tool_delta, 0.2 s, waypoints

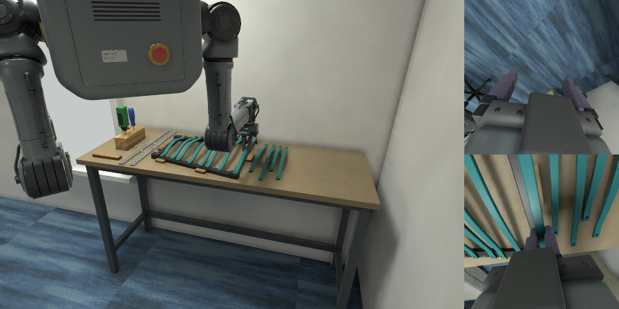R 71 552 1243, 0 100 0, 96 0 -27, 17. L -622 508 887, 0 100 0, 93 0 38, 94. Base. Camera 641, 0 42 91, 100 0 0

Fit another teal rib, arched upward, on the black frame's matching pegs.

R486459500500500500484 L500500500 B500500500
